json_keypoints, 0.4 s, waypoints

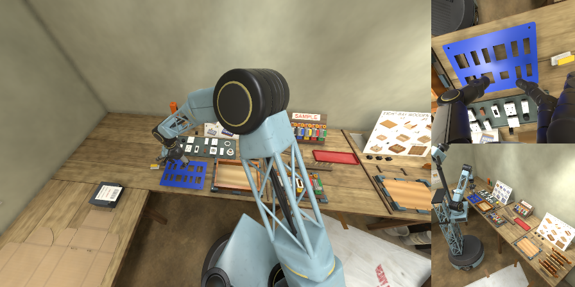R 228 681 114, 0 -1 -100, -23 97 -1, 54, tips 0 -40 176, 30 125 157, 0 37 178, -30 124 157. Base. Head 35 52. Camera 2 247 863, 50 35 -79, 58 -82 0
{"arm": {"points": [228.4, 682.7, 233.8, 236.8, 645.6, 114.2, 219.9, 717.4, 113.5], "thumb": [0.0, -39.8, 175.5], "index": [30.3, 124.8, 156.9], "middle": [0.0, 37.3, 178.0], "ring": [-30.3, 124.1, 157.2]}, "base": [0.0, 0.0, 0.000], "head": [0.616, 0.909]}

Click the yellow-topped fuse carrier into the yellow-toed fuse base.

{"arm": {"points": [154.0, 825.4, 228.0, 174.0, 792.9, 108.3, 133.7, 855.6, 107.7], "thumb": [0.0, -40.2, 175.6], "index": [30.3, 124.9, 157.2], "middle": [0.0, 37.4, 177.9], "ring": [-30.3, 123.9, 157.8]}, "head": [0.613, 0.909]}
